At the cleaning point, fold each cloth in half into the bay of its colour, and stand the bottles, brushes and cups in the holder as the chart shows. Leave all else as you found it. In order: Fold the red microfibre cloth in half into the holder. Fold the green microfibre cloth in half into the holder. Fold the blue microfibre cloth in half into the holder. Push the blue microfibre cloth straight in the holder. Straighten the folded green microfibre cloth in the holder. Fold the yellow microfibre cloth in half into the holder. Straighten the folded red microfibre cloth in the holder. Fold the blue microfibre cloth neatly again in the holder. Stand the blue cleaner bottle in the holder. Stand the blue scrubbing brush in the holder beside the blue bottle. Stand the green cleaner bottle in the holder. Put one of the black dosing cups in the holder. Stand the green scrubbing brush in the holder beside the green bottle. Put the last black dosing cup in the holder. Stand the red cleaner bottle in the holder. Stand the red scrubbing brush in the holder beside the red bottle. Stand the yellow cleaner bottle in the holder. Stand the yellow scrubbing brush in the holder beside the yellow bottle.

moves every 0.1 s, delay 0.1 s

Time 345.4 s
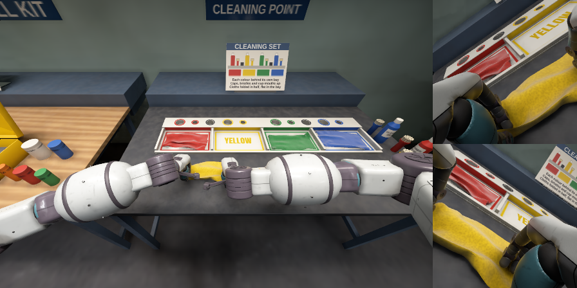C545 R510652345500599511501489599036t522530653i530586655m506586654e624581301 L464650348500600500499500400000t522450651i530430654m506431653e357598273 E500546

R500501497501500500500t500510498i500493498m500497499
R500501497502500500500t501516496i500489497m500494498
R500501497502500500500t501514497i500491498
R500500497502500500500t501512497i500492498m500495499
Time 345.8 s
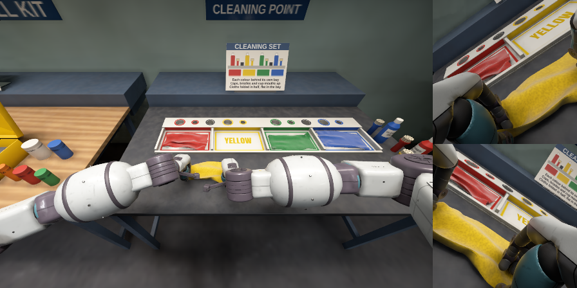C545 R510652344500599512501488599018t522542650i530578652m506582653e624582300 L464650348500600500499500400000t522450651i530430654m506431653e357598273 E500546

R500500497502500500500t499489504i500507503m500502502
R500500496502500500500t499490504i500505503m500500502
Rt499492504i500503503m500498502
R500501499501500500500t500497501i500500501m500499500
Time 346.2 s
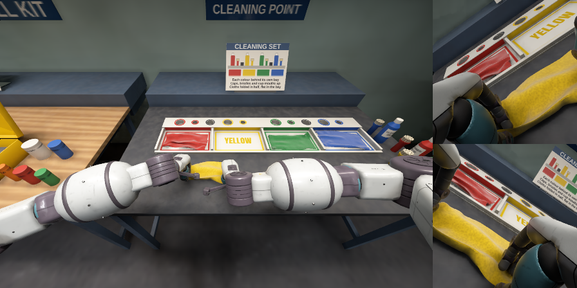C545 R510652343500599515501485599022t522539653i530580655m506581654e624583299 L464650348500600500499500400000t522450651i530430654m506431653e357598273 E500546

Rt500507498i500494498m500497499
Rt499500500i500499499m500498500
Ri500499500
R500500500
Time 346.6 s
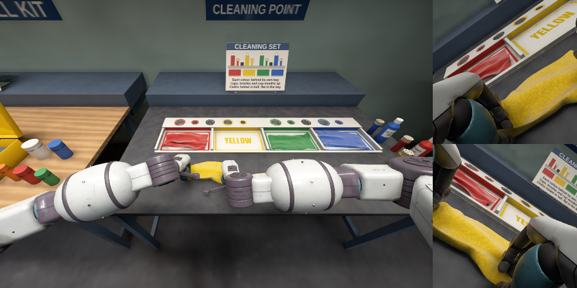C545 R510652343500599515501485599015t521542652i530576654m506578654e624583299 L464650348500600500499500400000t522450651i530430654m506431653e357598274 E500546

Rt500496501
Rt500494501i500502500m500502500
R501501501t500492501
R501501502499500499500
R501501503498500499500t500489501i500504500m500503500
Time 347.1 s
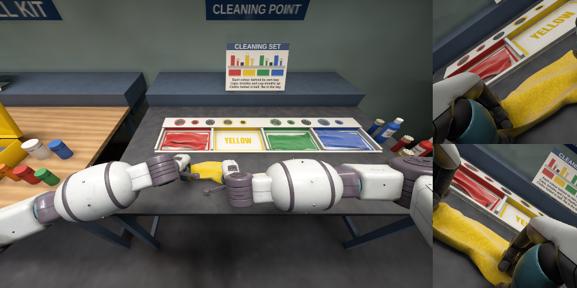C545 R510652343500599515501485599019t522539653i530579655m506579655e625583299 L464650348500600500499500400000t522450651i530430654m506431653e357598273 E500546

R500501503t499491501i500502500m500501500
R500501503498500500500t499488501i500504500m500504500
R500502503498500500500t499491501i500501500m500502500e499496503
R500502503498500500500t499488501i500504500m500505500
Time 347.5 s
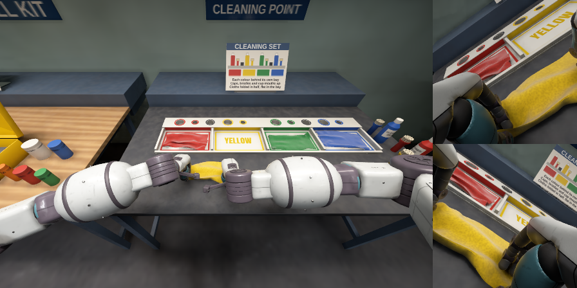C545 R510652344500599513501487599029t522533653i530582655m506582655e624582300 L464650348500600500499500400000t522450651i530430654m506431653e357598273 E500546

R500502502498500500500t499489501i500504500m500504500
R500503502496499500500t499489501
R500503501494499500500t499492501i499500500m500499500
R500503499495500500500t499494501i500499500m500499500
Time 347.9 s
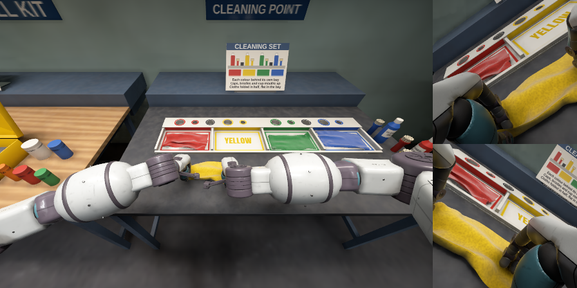C545 R510652345500600508501492600037t522528653i530586655m506586655e624581301 L464650348500600500499500400000t522450651i530430654m506431653e357598273 E500546

R500503497497500500500t499498501i500498500m500498500
Rt500501500
R500502496t500506499i500496499m500498499
R500502496501500500500t501512497i500492498m500496498
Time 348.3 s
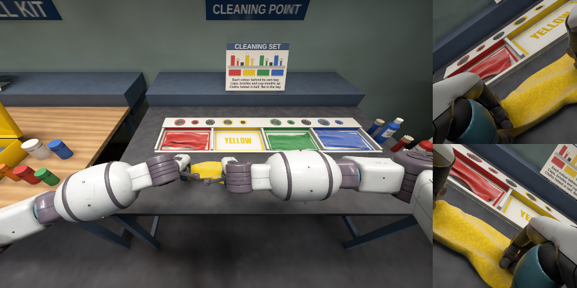C545 R510653345500600504501496600034t521530653i530584655m506584655e624580301 L464650348500600500499500400000t522450651i530430654m506431653e357598274 E500546

R500502497t501512497i500492498m500495498
R501501498t502516496i500491498m500495499
R500500498501500499500t501510498m500496500
R500500497t500508499i500494499m500496500
